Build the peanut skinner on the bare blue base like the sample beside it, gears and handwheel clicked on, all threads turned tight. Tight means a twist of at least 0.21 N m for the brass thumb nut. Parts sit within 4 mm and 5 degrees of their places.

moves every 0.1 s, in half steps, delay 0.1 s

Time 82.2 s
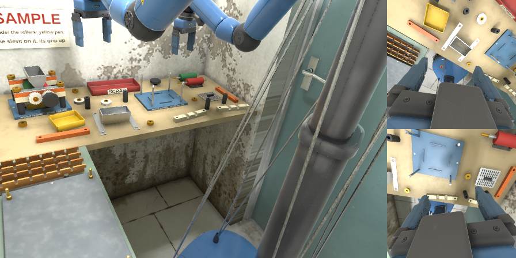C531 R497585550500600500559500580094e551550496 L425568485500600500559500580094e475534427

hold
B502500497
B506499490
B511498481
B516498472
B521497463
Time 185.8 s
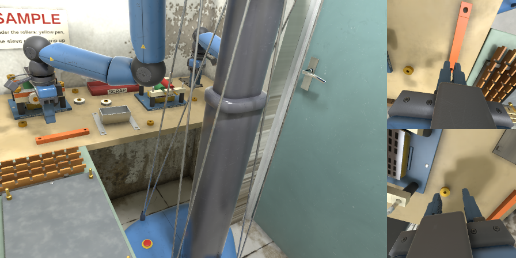C531 R516627564500600500541500591044e560569497 L396628451501600500557500418016e476569442

L495540486501502502500
L498536494
L500520500500502500500
hold
L500500500
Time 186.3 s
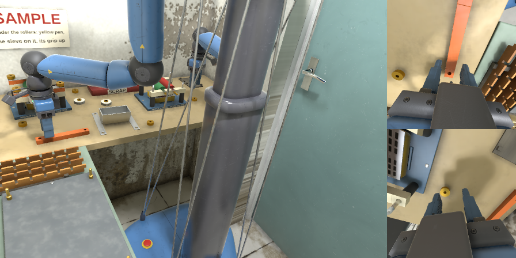C531 R516627564500600500541500591044e560569497 L395636448500600500556500417040e474569443

hold
L502502499
L502518499
L502532499
L500522500
hold
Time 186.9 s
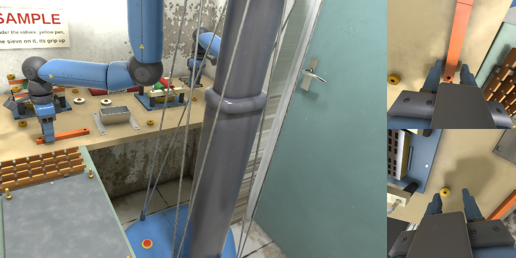C531 R516627564500600500541500591044e560569497 L395641448500600500556500417040e474569443

L500500500
L500500500498500501460
hold
L500498500500500500500
hold
L500500500
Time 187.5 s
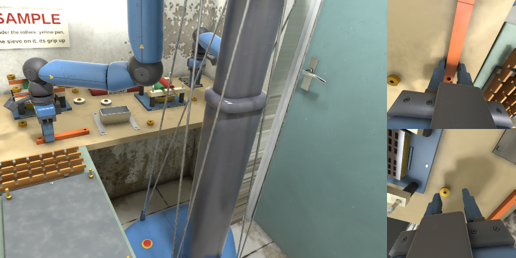C531 R516627564500600500541500591044e560569497 L395641448500600500556500417022e474569443

hold
hold
hold
L503474508
L506446518
L516436543500504500500
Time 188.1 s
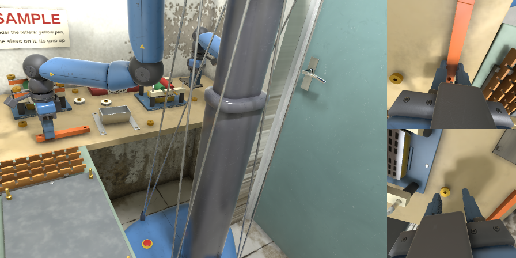C531 R516627564500600500541500591044e560569497 L395637449500600500556500417021e474569442

L523438570502510499500
L528444587502512499500
L532452594502512499500
L531458597502512499500
L531460597502508499500
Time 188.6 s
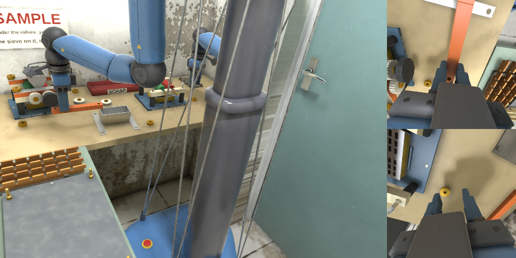C531 R516627564500600500541500591044e560569497 L402621471499600500548500412021e476569439

L531460597502504499500
L533460598
L537460598
L540462598
L546468596502498499500
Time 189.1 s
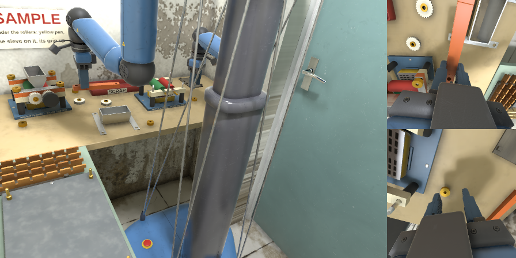C531 R516627564500600500541500591044e560569497 L412611497499600500545500411021e468569441

L553472593502496499500
L561478589502496499500
L565482589502496499500
L572488584502496499500
L574492580502496499500
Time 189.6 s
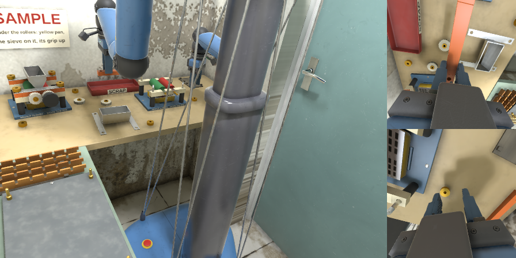C531 R516627564500600500541500591044e560569497 L428604522499600500548501412021e462569452

L576492580500496497500
L578492579499496498500
L578494579500496500500
L577498577
L572508574
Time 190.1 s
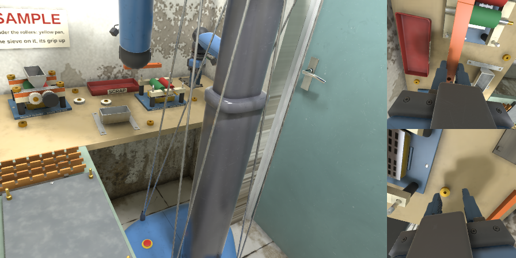C531 R516627564500600500541500591044e560569497 L451603546499600499551500414021e463565470

L561522564
L540534540502498499500
L519538518
L505526506502498499500
hold
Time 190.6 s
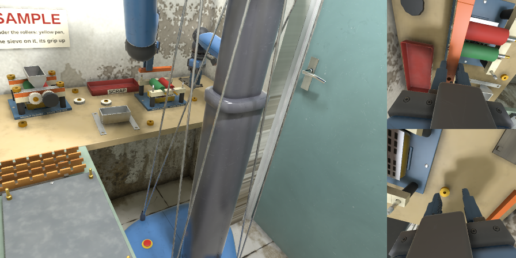C531 R516627565500600500541500591044e560569497 L461611556499600499552500415021e465563477

hold
hold
hold
L501502502
L500506500502502499500
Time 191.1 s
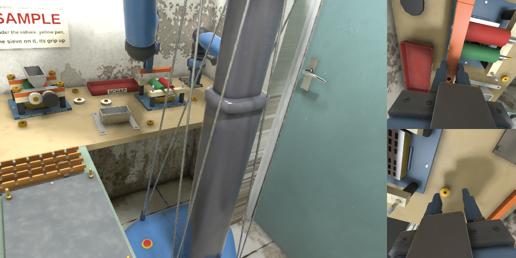C531 R516627564500600500541500591044e560569497 L461611556499600500552500415021e465563477

L500508500
L499508498
L500508500
L500508500
L500506500
